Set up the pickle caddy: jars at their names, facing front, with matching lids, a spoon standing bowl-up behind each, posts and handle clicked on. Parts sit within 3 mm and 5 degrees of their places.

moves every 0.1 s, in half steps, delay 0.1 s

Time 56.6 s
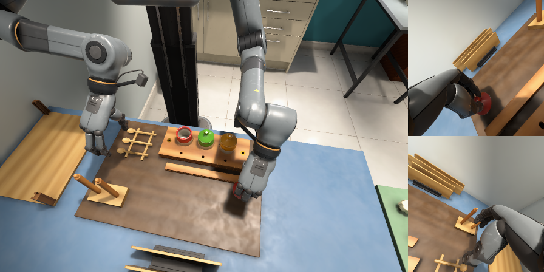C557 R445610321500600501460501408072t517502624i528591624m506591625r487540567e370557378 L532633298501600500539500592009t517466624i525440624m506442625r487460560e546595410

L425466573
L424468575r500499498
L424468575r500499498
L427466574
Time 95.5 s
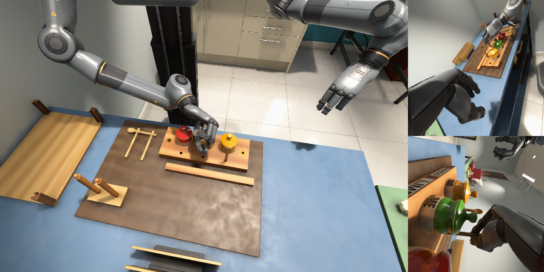C557 R507626323493544410593471478000t515539623i524549625m506544567r487541560e404579379 L603609352501600500572499569032t517477623i526429624m506429624r487460566e578575440

R498500504494500500500
R498500504492500499500
R498500504492500499500
R498500504494500498500
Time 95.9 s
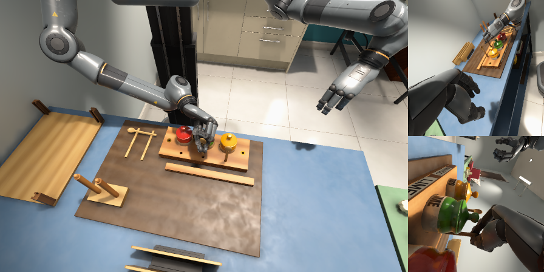C557 R507626324493539408593470480000t515539623i524549625m506544567r487541560e405579380 L603609352501600500572499569032t517477623i526429624m506429624r487460566e578575440

hold
hold
hold
R500502500
hold
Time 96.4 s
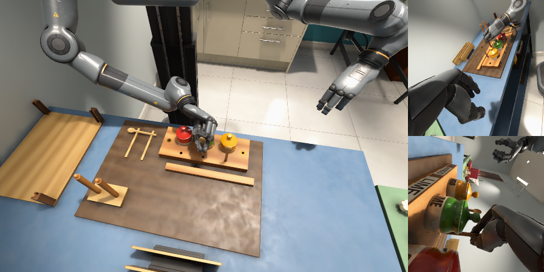C557 R507626324493537407593468480000t515539623i524549625m506544567r487541560e405579380 L603609352501600500572499569032t517477623i526429624m506429624r487460566e578575440

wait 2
R498500499
hold
R498502499
hold
R500504500
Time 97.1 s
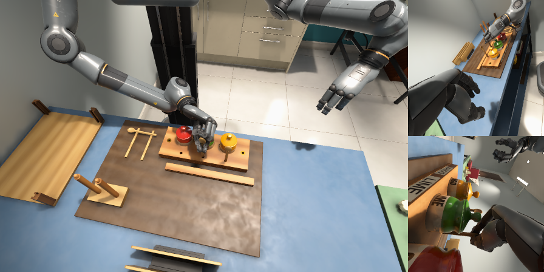C557 R506626324493537407593468480000t515539623i524549625m506544567r487541560e405579380 L603609352501600500572499569032t517477623i526429624m506429624r487460566e578575440

R500504500
R500506500
R500506500
R500506500
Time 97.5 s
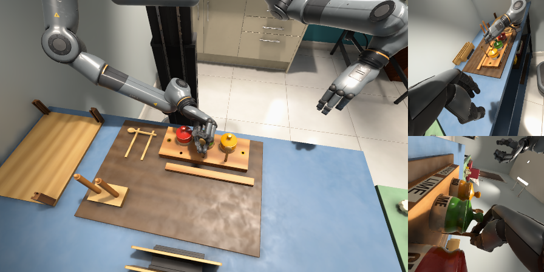C557 R506628324493537407593468480000t515539623i524549625m506544567r487541560e405580380 L603609352501600500572499569032t517477623i526429624m506429624r487460566e578575440

R500504500
Ri499494498
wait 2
R500506500
R500510500
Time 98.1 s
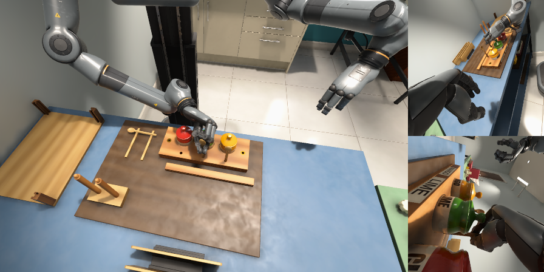C557 R507628324493537407593468480000t515539623i524549624m506544567r487541560e406580380 L603609352501600500572499569032t517477623i526429624m506429624r487460566e578575440

R499510502
R499508502
R498508499
R498508499
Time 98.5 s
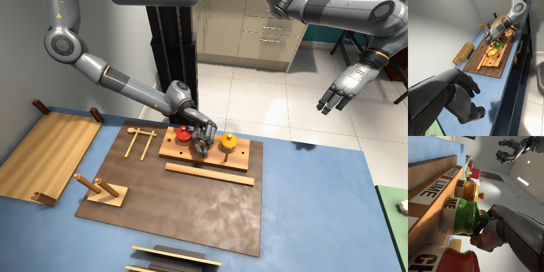C557 R507630324493537407593468480000t515539623i524549624m506544567r487541560e406581381 L603609352501600500572499569032t517477623i526429624m506429624r487460566e578575440

R500506500
R500504500
R500502500
R500502500
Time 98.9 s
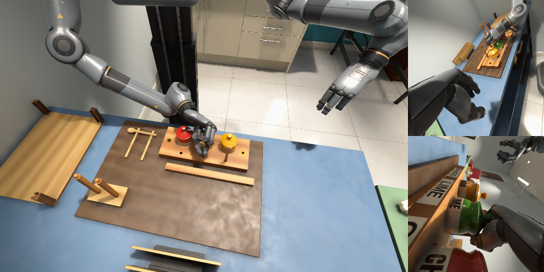C557 R506632324493537407593468480000t515539623i524549624m506544567r487541560e407581381 L603609352501600500572499569032t517477623i526429624m506429624r487460566e578575440

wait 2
Rt502504499i500495498
Rt501501500i500498500
Rt500499500i500501500
Rt500499500
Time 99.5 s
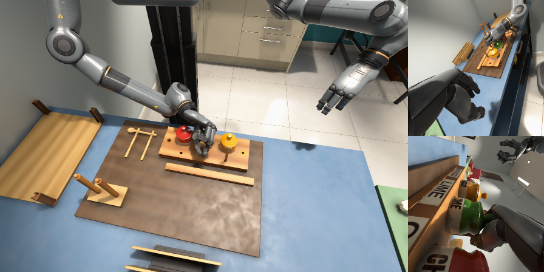C557 R507632324493537407593468480000t515537624i524549625m506544567r487541560e407581381 L603609352501600500572499569032t517477623i526429624m506429624r487460566e578575440

Rt500498500i500502501
Rt500499500i500504501
Rt501496499i501511501m500500501r500500501
Rt502489499i502521500m500500504r500499504
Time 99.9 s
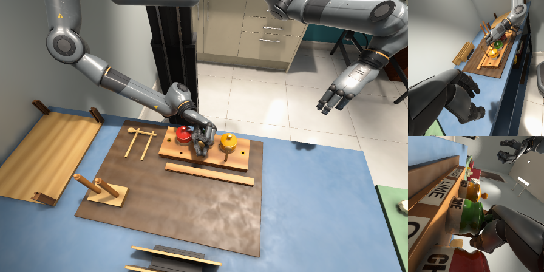C557 R506632324493537407593468480000t515535624i524551625m506544567r487541560e407581381 L603609352501600500572499569032t517477623i526429624m506429624r487460566e578575440

Rt502484499i502522499m500500506r500499505
Rt501486500m500500506r500499505
Rt501493500i501507500
Rt500499501m500500502r500500502
